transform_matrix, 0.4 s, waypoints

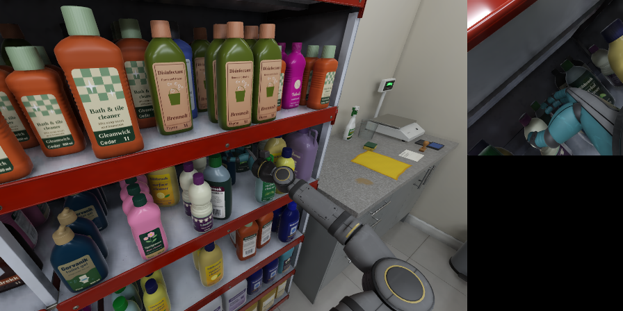R 540 -176 1255, 61 79 1, 79 -61 1, 45, tips 13 11 104, 20 68 105, 5 68 105. Base. Head -31 29. Camera 17 111 1584, 75 -45 -49, -52 -86 0
matrix: -0.012 0.789 0.614 0.540 -0.003 -0.614 0.789 -0.176 1.000 0.008 0.010 1.255; gripper: 0.045; thumb: 0.013 0.011 0.104; index: 0.020 0.068 0.105; middle: 0.005 0.068 0.105
base: 0.000 0.000 0.000
head: -0.543 0.513

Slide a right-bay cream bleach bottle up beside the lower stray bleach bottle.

matrix: 0.059 0.830 0.555 0.616 0.048 -0.557 0.829 -0.146 0.997 -0.022 -0.073 1.246; thumb: 0.013 0.010 0.104
head: -0.541 0.513
